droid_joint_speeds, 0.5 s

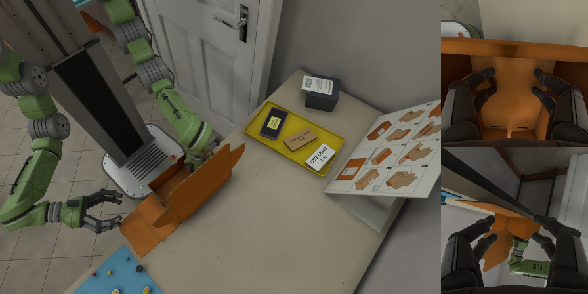R joints 40 -18 33 86 106 -119 -146, 471 -234 837, 56 71 -42, -83 51 -24, 64, tips 18 -40 147, 18 40 147, -18 40 147, -18 -40 146. L joints -16 21 39 44 50 -132 -116, 584 42 818, 0 -3 -100, 100 -1 0, 64, tips 18 40 147, 18 -40 146, -18 -40 147, -18 40 147. Torso joints 649. Base. Camera 872 -138 1578, -36 34 -87, 74 68 -4

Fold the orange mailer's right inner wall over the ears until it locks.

[0.09, -0.05, 0.02, 0.03, 0.08, -0.12, 0.02, 0.49, 0.000, 0.000, 0.000, 0.000, 0.000, 0.000, 0.000, 0.000, 0.000, 0.000, 0.000, 0.000, 0.00, 0.00, 0.00, 0.00, 0.00, 0.00, 0.00, 0.62, -0.002, 0.001, 0.000, 0.000, 0.000, 0.000, 0.000, 0.000, 0.000, 0.000, 0.000, 0.000, 0.000, 0.000, 0.000, 0.000]
